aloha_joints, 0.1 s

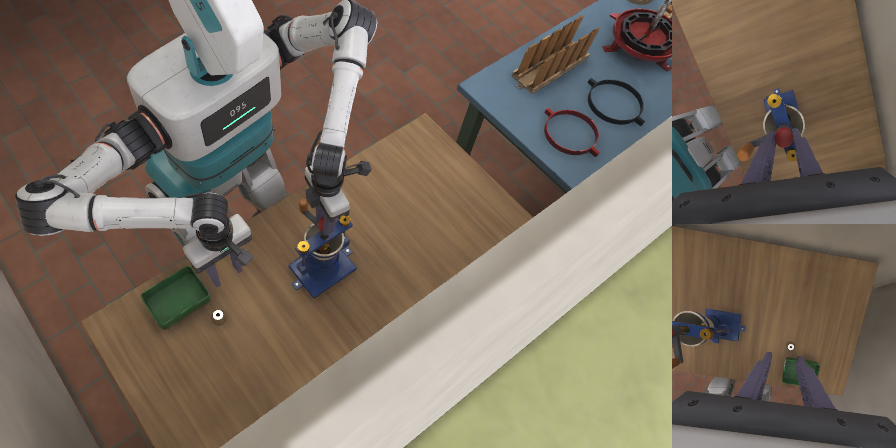R joints 142 51 -125 108 -59 89 54, 405 -264 309, 0 0 -100, -12 -99 0, 44. L joints 136 1 -130 87 -36 67 129, 442 3 255, 0 0 -100, 96 -29 0, 31. Torso joints 339. Base. Camera 942 -532 1546, -32 37 -87, 70 71 4
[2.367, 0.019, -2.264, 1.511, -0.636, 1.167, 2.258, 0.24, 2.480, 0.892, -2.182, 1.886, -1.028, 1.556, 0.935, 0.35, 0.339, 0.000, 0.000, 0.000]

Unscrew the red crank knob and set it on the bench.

[2.384, 0.000, -2.293, 1.503, -0.593, 1.158, 2.413, 0.33, 2.478, 0.892, -2.183, 1.886, -1.029, 1.555, 0.935, 0.35, 0.339, 0.000, 0.000, 0.000]
